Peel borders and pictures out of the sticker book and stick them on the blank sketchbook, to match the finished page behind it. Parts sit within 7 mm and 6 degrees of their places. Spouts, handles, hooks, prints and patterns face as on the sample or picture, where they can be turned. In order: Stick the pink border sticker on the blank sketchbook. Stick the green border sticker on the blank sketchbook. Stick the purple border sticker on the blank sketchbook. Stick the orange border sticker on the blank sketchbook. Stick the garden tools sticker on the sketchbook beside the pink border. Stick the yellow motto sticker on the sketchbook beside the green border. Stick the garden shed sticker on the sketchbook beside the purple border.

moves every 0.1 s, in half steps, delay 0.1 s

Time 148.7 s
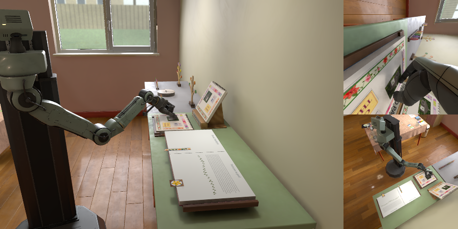C520 R505637627582557496495514599016t520532649i520580650m508553589r487549580e404637553

R448504494499500501500i500502500
R461504488
R492504480i500500499
R518504472i500499500
R531504468i500497500
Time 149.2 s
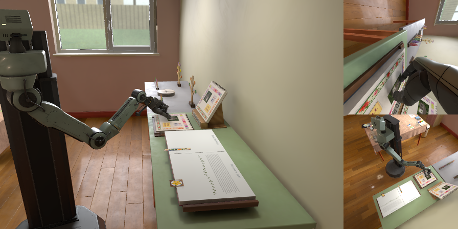C520 R496637624582557496495514599018t520532649i520584650m508553589r487549580e399643550

R528504471
R516504482i501496499
hold
Ri501496499
hold
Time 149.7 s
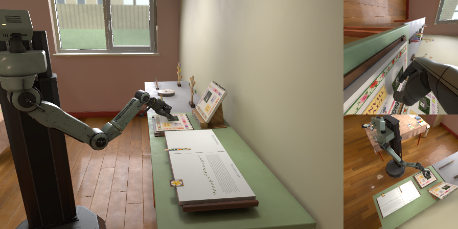C520 R500637620582558496495514599017t520532649i520582650m508553589r487549580e401642548

R499498499t500497500i500500499
R497486494t500493500i500505500
R493472490t500490500i499511500
R488464487t500489500i499513501
R486464483t500489500i499512500
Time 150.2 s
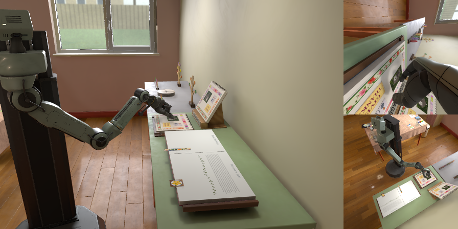C520 R500633618582558496495514599028t519524649i520588650m508553589r487549580e402642548

R485464476504502502500t500488500i500511500
R480466467508504503500
R476466457511506506500t500495500
R472464450515508508500
R469462441520510509500
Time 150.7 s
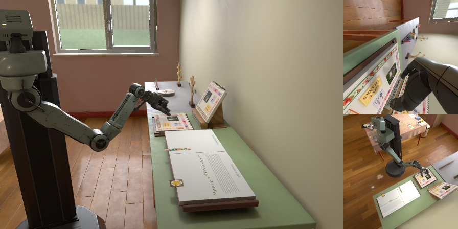C520 R494623609580560498497507600047t519511649i519601650m508553589r487549580e402643546

R466462435524512511500
R467462433526512513500
R465464428526512513500
R464466427529514514500
R465466428529514514500
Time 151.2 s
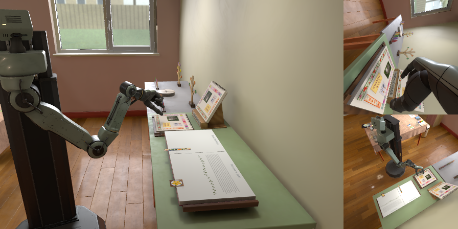C520 R484614591573568505508483598048t519510649i519602650m508553589r487549580e403648536

R467468430528514515500
R468470434526512513500
R471472437525512512500
R475476444522512512500
R477478453518510510500
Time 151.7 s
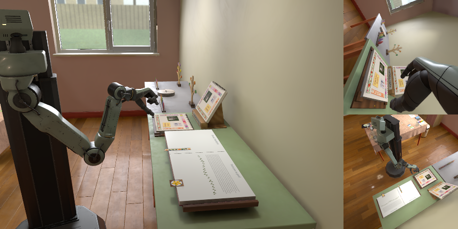C520 R475605572565574516524459588048t519510649i519602650m508553589r487549580e403652523

R483484464514506506500
R492492483
hold
hold
hold
